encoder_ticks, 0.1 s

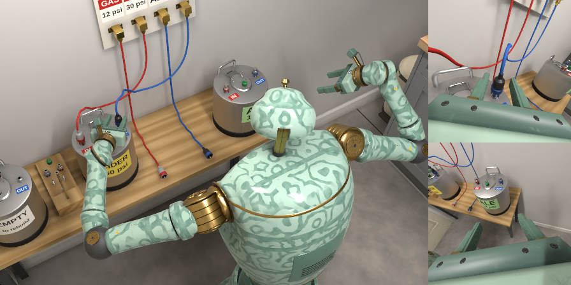R joints -23 56 77 137 -106 99 -37, 362 -395 336, 68 39 -62, 48 -87 -2, 78. L joints 51 67 -40 103 -86 25 -36, 632 289 265, 77 -59 -23, -61 -79 -2, 44. Torso joints 234. Base. Camera -499 567 1591, 52 -31 -79, -50 -86 1
1785,2684,2923,3609,842,3175,1627,78,2630,2806,1598,3225,1075,2330,1637,44,234,0,0,2048

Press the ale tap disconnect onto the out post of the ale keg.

1780,2672,2796,3609,822,3095,1671,74,2579,2869,1646,3266,1149,2324,1602,44,234,0,0,2048
